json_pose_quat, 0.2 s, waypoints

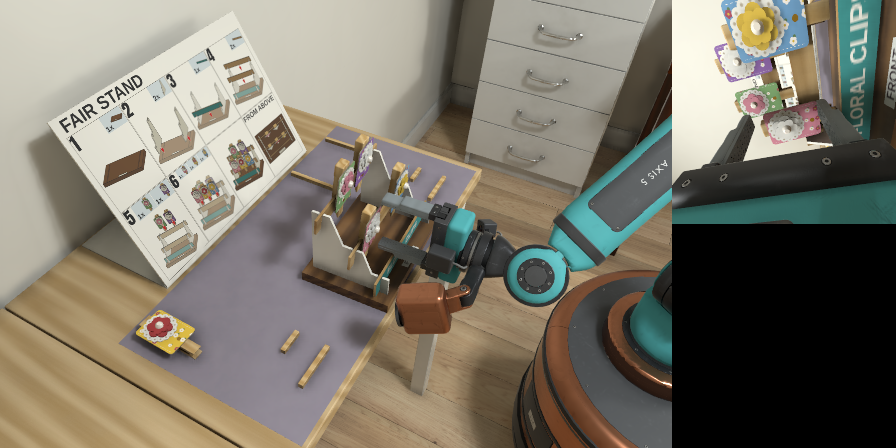R 471 499 109, 97 26 0, 0 1 -100, 80. Base. Camera 100 1033 720, 48 -54 -69, -74 -67 0
{"arm": {"position": [0.471, 0.499, 0.109], "rotation": [0.564, -0.557, 0.435, -0.427], "gripper": 0.080}, "base": [0.000, 0.000, 0.000]}

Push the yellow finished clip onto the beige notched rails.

{"arm": {"position": [0.447, 0.507, 0.119], "rotation": [0.553, -0.552, 0.464, -0.417]}}
